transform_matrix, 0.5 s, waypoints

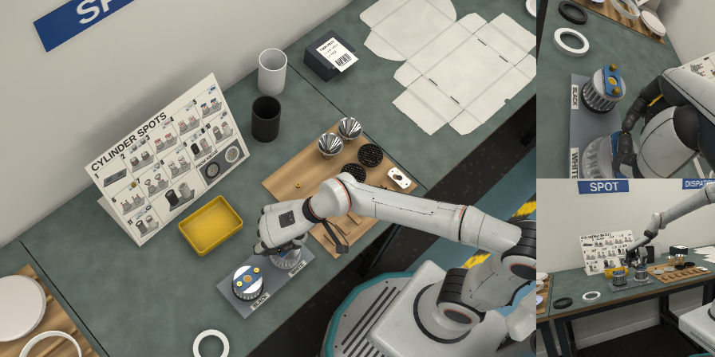R 494 218 85, 0 0 -100, 63 78 0, 0, tips 23 52 154, 27 80 156, 9 61 92, -14 58 82, -31 58 73. Base. Camera 214 678 1566, 26 -36 -89, -76 -65 4
matrix: -0.780 0.625 0.001 0.494 0.625 0.780 -0.002 0.218 -0.003 -0.001 -1.000 0.085; gripper: 0.000; thumb: 0.023 0.052 0.154; index: 0.027 0.080 0.156; middle: 0.009 0.061 0.092; ring: -0.014 0.058 0.082; little: -0.031 0.058 0.073
base: 0.000 0.000 0.000

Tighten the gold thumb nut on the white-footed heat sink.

matrix: -0.446 0.895 0.008 0.492 0.895 0.446 -0.002 0.217 -0.005 0.006 -1.000 0.086; thumb: 0.026 0.065 0.148; index: 0.029 0.067 0.149; middle: 0.009 0.063 0.090; ring: -0.015 0.060 0.080; little: -0.030 0.059 0.072
